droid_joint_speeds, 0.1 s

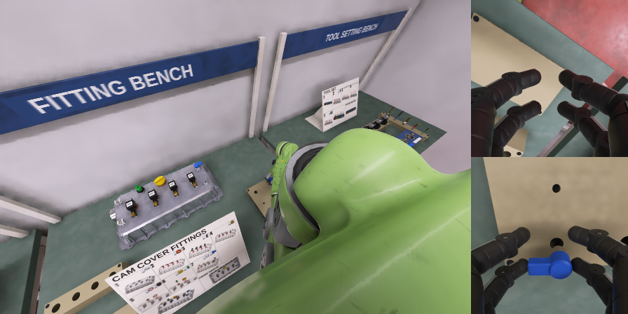R joints 53 -27 63 62 138 122 2, 298 -485 55, 1 0 -100, 13 99 0, 36, tips 19 -26 147, 18 26 146, -18 30 147, -18 -29 147. L joints 76 -51 90 72 56 -143 -85, 152 490 167, 0 0 -100, -41 91 0, 16, tips 18 16 147, 18 -16 147, -18 -16 147, -18 17 147. Torso joints 848. Base. Head -38 52. Camera 90 -46 814, 49 -38 -78, -61 -79 0

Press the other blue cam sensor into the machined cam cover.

[0.00, 0.00, 0.00, 0.00, 0.00, 0.00, 0.00, 0.71, 0.000, 0.000, 0.000, 0.000, 0.000, 0.000, 0.000, -0.010, 0.000, 0.000, 0.013, 0.000, 0.00, 0.00, 0.00, 0.00, 0.00, 0.00, 0.00, 0.87, 0.000, 0.000, 0.000, 0.000, 0.000, 0.000, 0.000, 0.000, 0.000, 0.000, 0.000, 0.000, 0.000, 0.000, 0.000, 0.00, 0.00, 0.00]
